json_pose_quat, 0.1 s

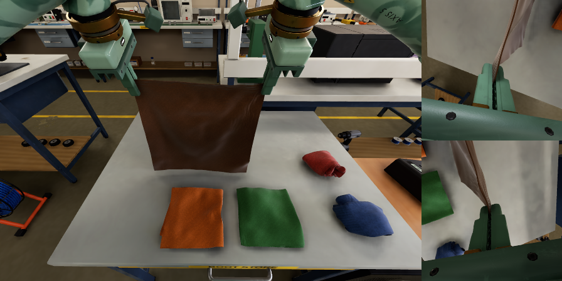R 541 -125 1108, 31 -1 -95, 95 0 31, 2. L 547 175 1102, 32 0 -95, -95 0 -32, 2. Base. Head 0 43. Camera 197 0 1268, 73 0 -68, 0 -100 0
{"right": {"position": [0.541, -0.125, 1.108], "rotation": [0.111, 0.699, 0.699, 0.107], "gripper": 0.002}, "left": {"position": [0.547, 0.175, 1.102], "rotation": [0.114, -0.696, 0.700, -0.113], "gripper": 0.002}, "base": [0.000, 0.000, 0.000], "head": [0.000, 0.752]}

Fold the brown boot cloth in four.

{"right": {"position": [0.563, -0.125, 1.097], "rotation": [0.117, 0.698, 0.698, 0.113], "gripper": 0.000}, "left": {"position": [0.569, 0.175, 1.091], "rotation": [0.116, -0.696, 0.699, -0.116], "gripper": 0.000}}
